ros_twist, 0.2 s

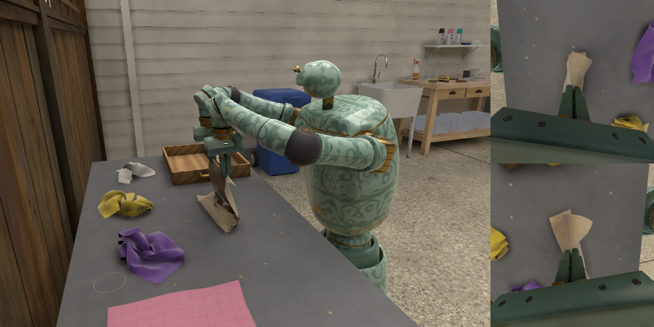R 550 -84 172, -5 1 -100, -100 1 5, 2. L 548 81 173, -5 0 -100, 100 -1 -5, 2. Base. Camera 821 1053 563, -31 -89 -33, -94 33 0

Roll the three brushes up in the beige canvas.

right_twist: {linear: {x: 0.002, y: 0.000, z: 0.029}, angular: {x: 0.00, y: 0.01, z: 0.04}}
right_gripper: {position: 0.003}
left_twist: {linear: {x: -0.002, y: 0.000, z: 0.024}, angular: {x: 0.00, y: 0.00, z: 0.00}}
left_gripper: {position: 0.003}
cmd_vel: {linear: {x: 0.000, y: 0.000}, angular: {z: 0.00}}
